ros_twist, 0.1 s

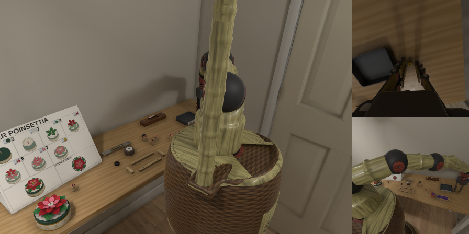R 470 -696 827, -1 1 -100, -42 -91 -1, 26. Camera -257 674 1612, 50 -73 -47, -81 -58 4

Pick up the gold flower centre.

twist: {linear: {x: 0.000, y: 0.000, z: 0.000}, angular: {x: 0.00, y: 0.00, z: 0.00}}
gripper: {position: 0.026}
